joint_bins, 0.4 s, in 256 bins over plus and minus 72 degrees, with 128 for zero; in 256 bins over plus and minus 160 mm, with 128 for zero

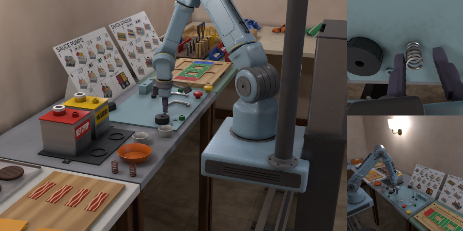R joints 36 37 21 128 -45 24 -3, 432 -128 34, 0 0 -100, 26 -97 0, 34. Torso joints 513. Base. Camera -178 1432 688, 32 -87 -38, -94 -34 -1

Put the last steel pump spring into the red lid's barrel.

128 128 128 128 128 128 128 0 128 128 128 128
